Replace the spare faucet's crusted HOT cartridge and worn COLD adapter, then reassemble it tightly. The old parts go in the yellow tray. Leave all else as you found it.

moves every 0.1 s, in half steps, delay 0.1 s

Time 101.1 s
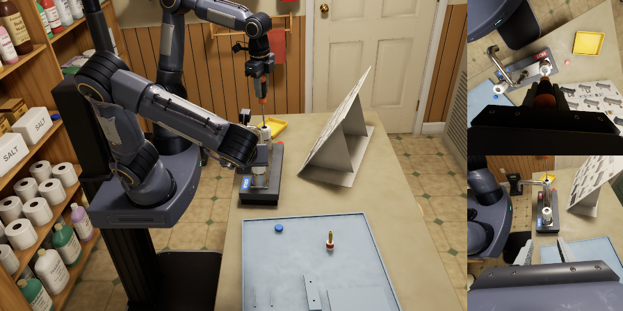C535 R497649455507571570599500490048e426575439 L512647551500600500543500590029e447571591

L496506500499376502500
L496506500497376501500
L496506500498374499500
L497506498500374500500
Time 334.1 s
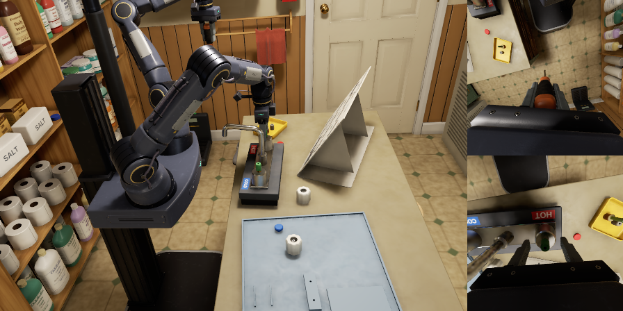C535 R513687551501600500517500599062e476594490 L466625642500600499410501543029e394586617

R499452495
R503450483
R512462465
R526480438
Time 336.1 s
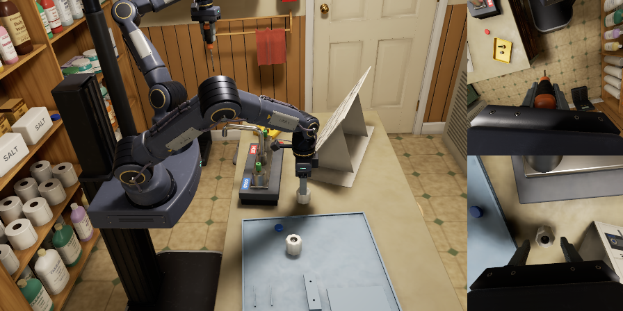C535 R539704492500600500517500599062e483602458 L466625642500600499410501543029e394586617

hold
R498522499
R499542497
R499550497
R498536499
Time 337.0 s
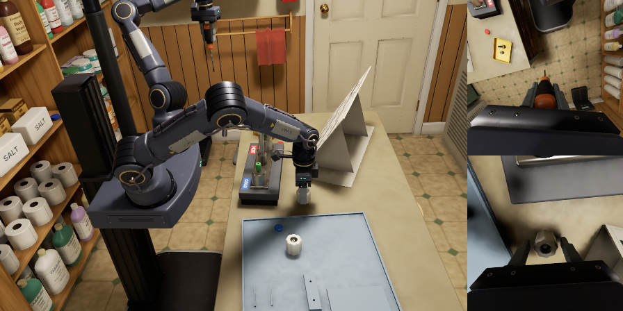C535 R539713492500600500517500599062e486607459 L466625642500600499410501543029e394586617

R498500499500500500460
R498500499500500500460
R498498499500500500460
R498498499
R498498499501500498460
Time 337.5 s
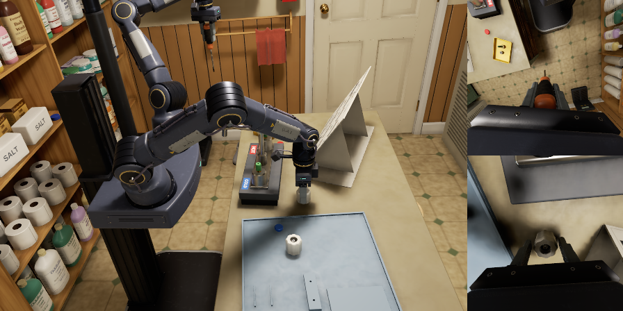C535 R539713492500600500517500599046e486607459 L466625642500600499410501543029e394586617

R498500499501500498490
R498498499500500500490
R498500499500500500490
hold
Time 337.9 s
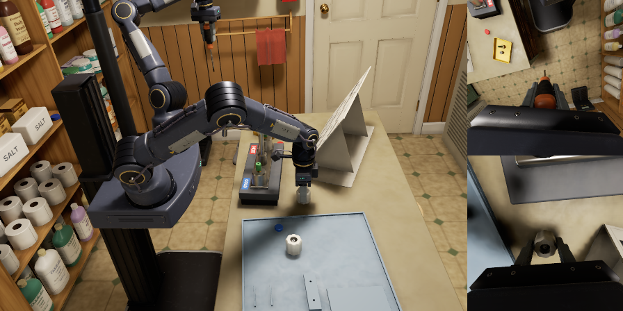C535 R539713492500600500517500599045e486607459 L466625642500600499410501543029e394586617

hold
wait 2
R497476501
R495450504e485478491
R489424522
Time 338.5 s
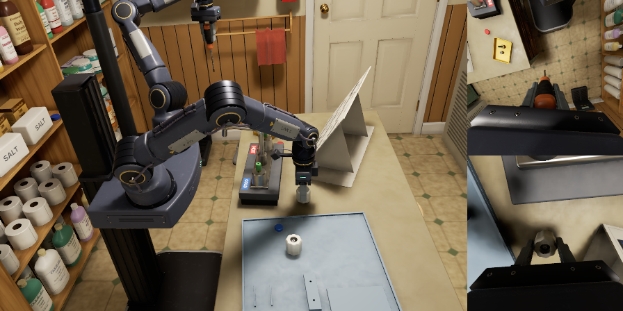C535 R539709492501600500517500599045e484604458 L466625642500600499410501543029e394586617

R479416539
R472416558
R467424569
R465432577
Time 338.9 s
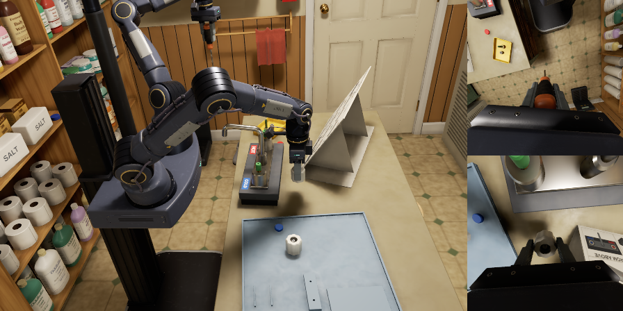C535 R534693503501600500517500599045e479596462 L466625642500600499410501543029e394586617

R462440578
R462446582
R460450586
R458454589
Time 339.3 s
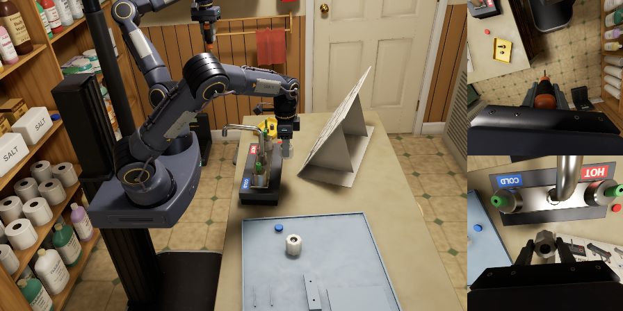C535 R526681520500600500517500599045e475591470 L466625642500600499410501543029e394586617

R459460587
R457468591e497498547
R457474591
R459486587
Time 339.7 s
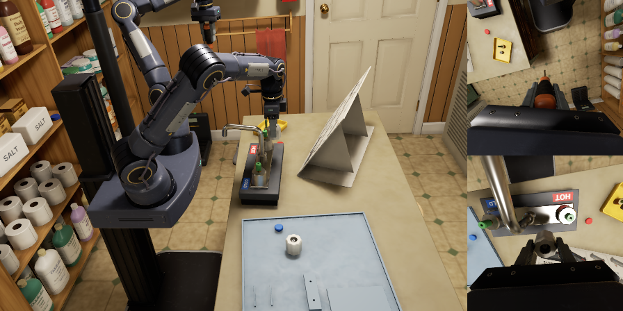C535 R518675539500600500517500599045e473589480 L466625642500600499410501543029e394586617

R463498576
R473514552
R488522523
R497518505 L498498496
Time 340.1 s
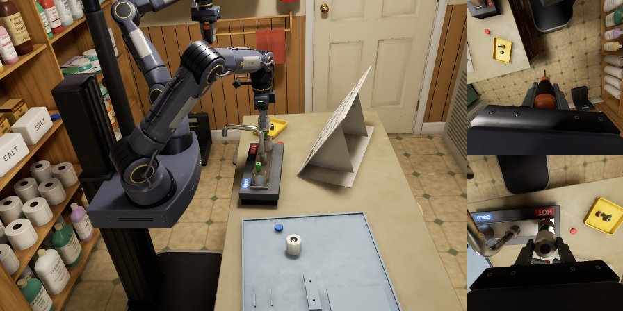C535 R513677550500600500517500599045e473591488 L466625642500600499410501543029e394586617

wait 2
R497498498
hold
R497500498
R498504499
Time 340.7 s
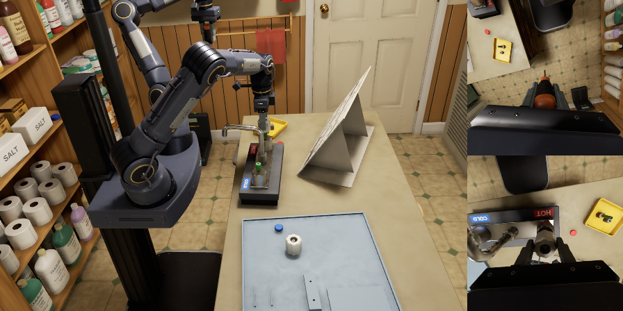C535 R513678551500600500517500599045e473591488 L466625642500600499410501543029e394586617

R498508499
R499510497
R498510496
R497510498
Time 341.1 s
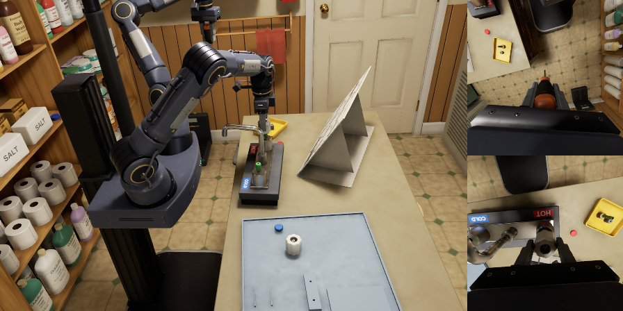C535 R513680551500600500517500599045e474592489 L466625642500600499410501543029e394586617

R497510498
R497510498
R499508497
R499508497
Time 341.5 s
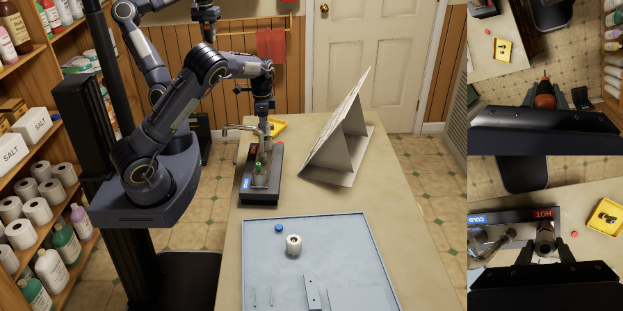C535 R513682551500600500517500599045e475593489 L466625642500600499410501543029e394586617

R498510499
R497510498
R497510498
R498510499
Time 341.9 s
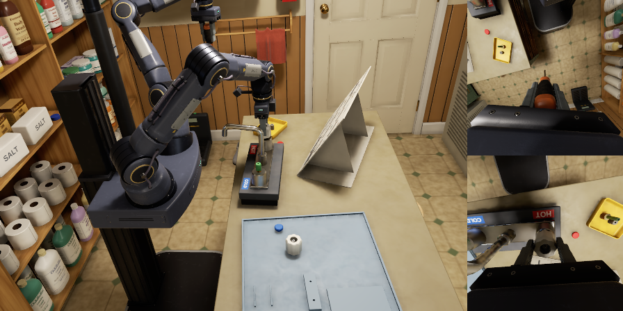C535 R513684551500600500517500599045e475593490 L466625642500600499410501543029e394586617

R498508499
R498508499
R498512496
R498516496
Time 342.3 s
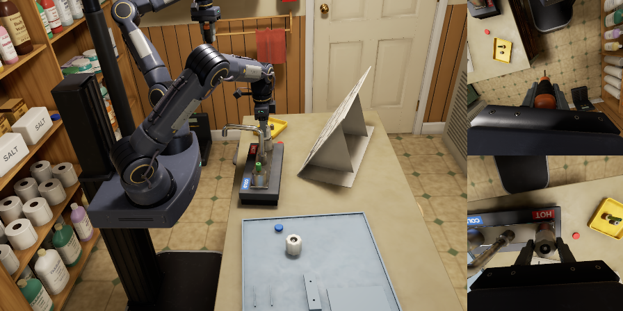C535 R513685551501600500517500599045e475594490 L466625642500600499410501543029e394586617

R498498499
hold
hold
hold
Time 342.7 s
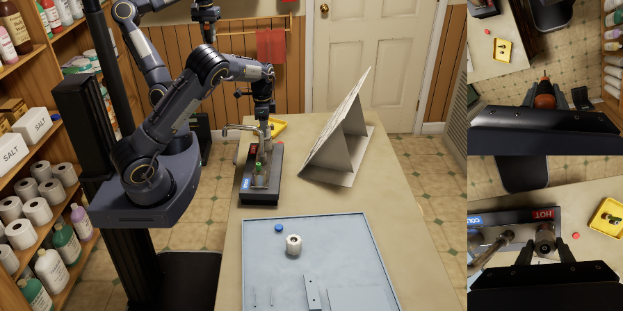C535 R513685551500600500517500599045e475594490 L466625642500600499410501543029e394586617

hold
hold
R497498498500500500517
hold
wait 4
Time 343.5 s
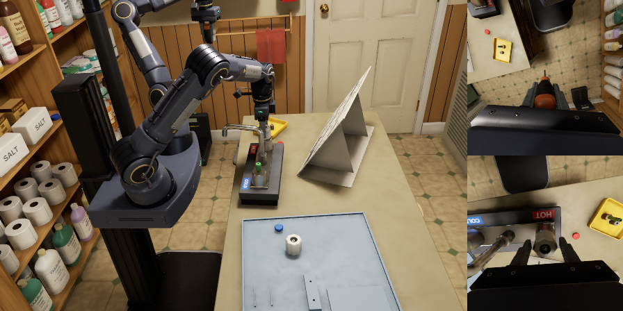C535 R513685551500600500517500599062e475594490 L466625642500600499410501543029e394586617

R499492497
R499468497
R498440496
R498412492
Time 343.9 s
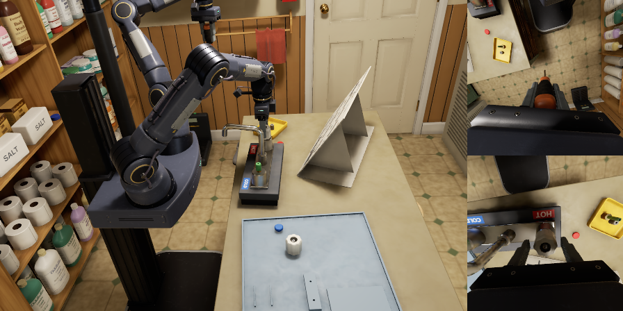C535 R513682551500600500517500599062e474592489 L466625642500600499410501543029e394586617

R498398480
R502402459
R503416437
R504442412
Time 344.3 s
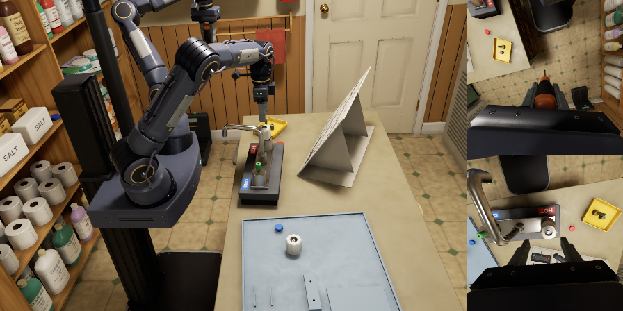C535 R513662545501600500517500599062e468585481 L466625642500600499410501543029e394586617

R507464396
R507488392
R508502390e478488428
R507516388
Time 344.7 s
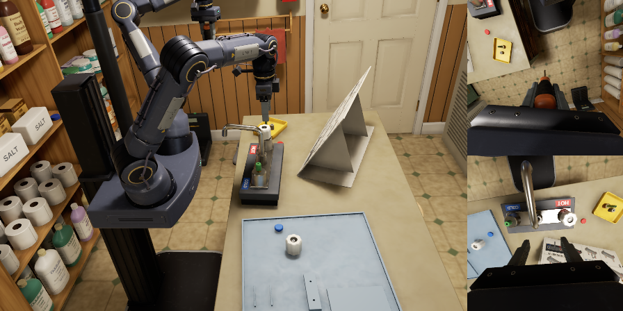C535 R515656525500600500517500599062e462580467 L466625642500600499410501543029e394586617

R507522388
R507530392
R506534394
R506538394
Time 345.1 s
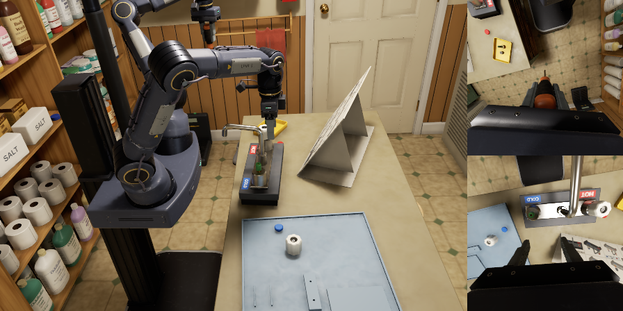C535 R517662503500600500517500599062e457580455 L466625642500600499410501543029e394586617

R507540396
R507544396
R506546398
R506548401
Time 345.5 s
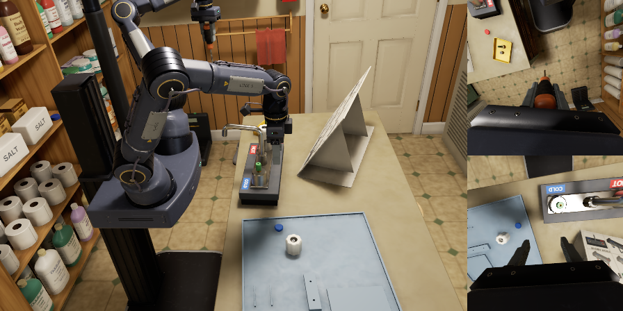C535 R519670482500600500517500599062e455581448 L466625642500600499410501543029e394586617

R506552401
R505556403
R506556405
R506560405
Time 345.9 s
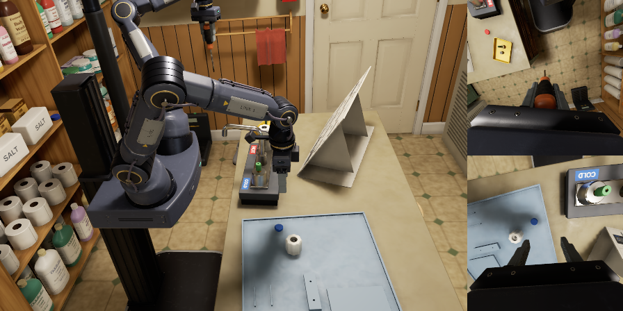C535 R521681462500600500517500599062e456584441 L466625642500600499410501543029e394586617

R508562406500502500500e517534461
R505564414
R504564420500500500500
R503554445
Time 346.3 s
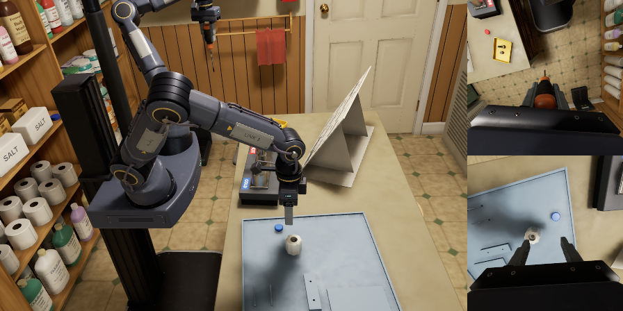C535 R522695444500600500518500598062e460591434 L466625642500600499410501543029e394586617

R502542466
R498522487
hold
hold
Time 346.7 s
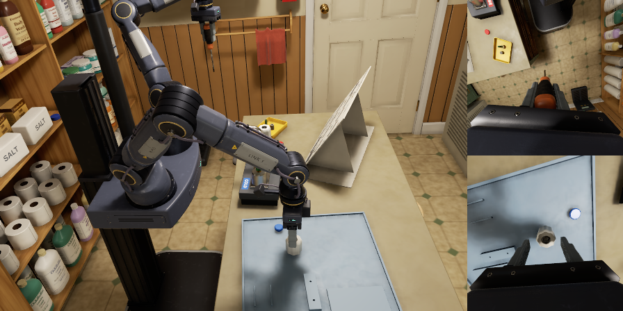C535 R523702437500600500517500599062e462594432 L466625642500600499410501543029e394586617

hold
R500520500
R502542501
R500548500
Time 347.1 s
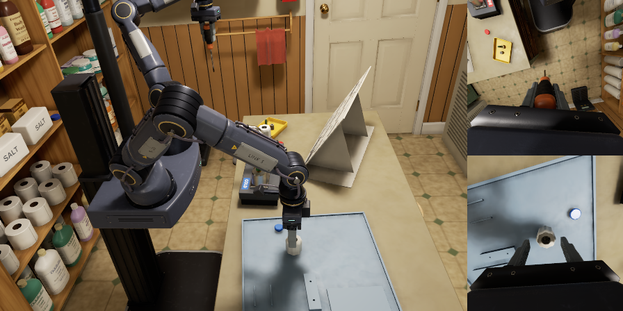C535 R523705438500600500517500599062e464596431 L466625642500600499410501543029e394586617

R500538500
R498520499
hold
hold
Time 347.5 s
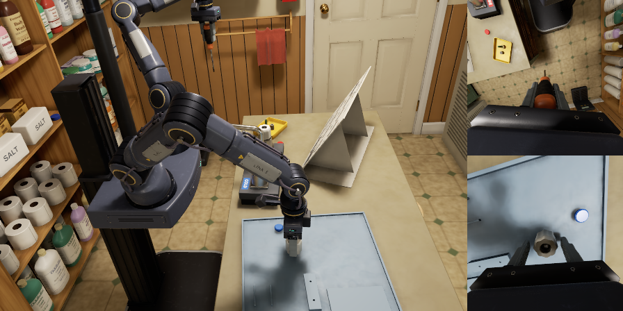C535 R524711438500600500517500599062e467599431 L466625642500600499410501543029e394586617

hold
R497498501500500500460
R497500501500500500460
R498498499500500500460
R498498499
R498498499500500500460
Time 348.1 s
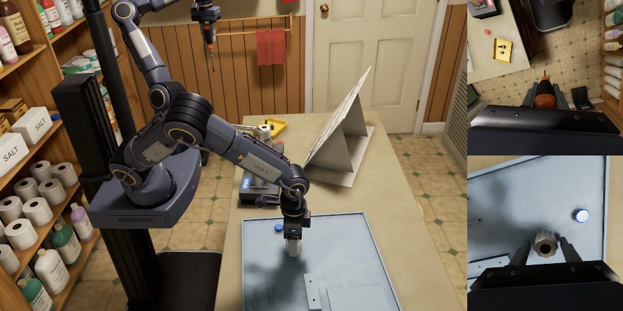C535 R523711438500600500517500599046e467599431 L466625642500600499410501543029e394586617

R497500501500500500460
R497500501500500500490
R497500501500500500490
R498500499500500500490
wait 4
R495476511
R489450526
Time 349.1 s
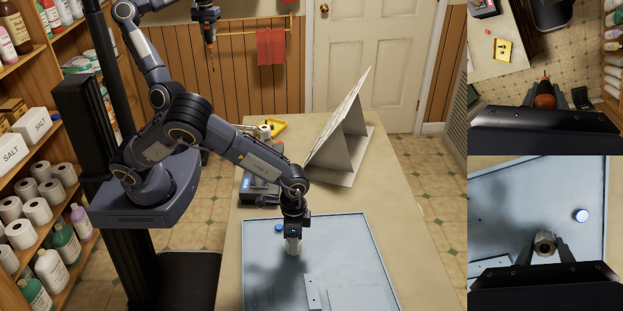C535 R523711438499600500517500599045e466598432 L466625642500600499410501543029e394586617

R482432552
R474428573
R473428587
R470432592
